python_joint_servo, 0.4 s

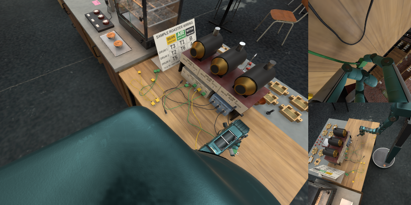R joints -5 19 77 1 -95 73, 524 -51 67, 24 -58 -78, 27 -73 63, 31, tips 0 29 106, 18 10 151, -18 10 151. Torso joints 834. Base. Head 61 60. Camera 63 58 852, 24 43 -87, 87 -49 0
arm.servo_j([-0.080, 0.331, 1.345, 0.019, -1.663, 1.282])
arm.gripper.move(0.031)
arm.move_thumb(0.000, 0.029, 0.106)
arm.move_index(0.018, 0.010, 0.151)
arm.move_middle(-0.018, 0.010, 0.151)
torso.move(0.834)
base.move(0.000, 0.000, 0.000)
head.move(1.059, 1.052)

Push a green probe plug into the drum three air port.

arm.servo_j([-0.238, 0.226, 1.721, -0.046, -1.871, 0.975])
arm.gripper.move(0.016)
arm.move_index(0.002, 0.001, 0.142)
arm.move_middle(-0.002, 0.002, 0.142)
